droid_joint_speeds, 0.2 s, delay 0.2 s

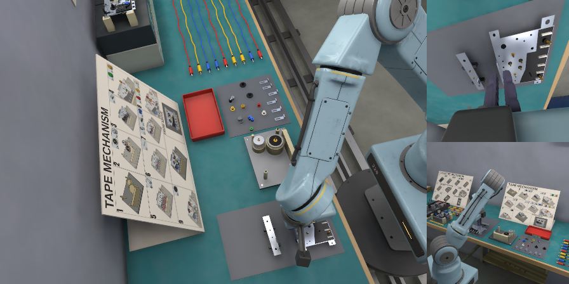R joints -148 -41 -119 118 -63 59 130, 483 86 46, 0 0 -100, -100 -1 0, 9. Torso joints 379. Camera 622 276 791, 0 -52 -85, -97 19 -12

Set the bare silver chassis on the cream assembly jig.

[-0.05, -0.06, -0.07, 0.03, -0.07, -0.08, 0.10, 0.87, 0.000]
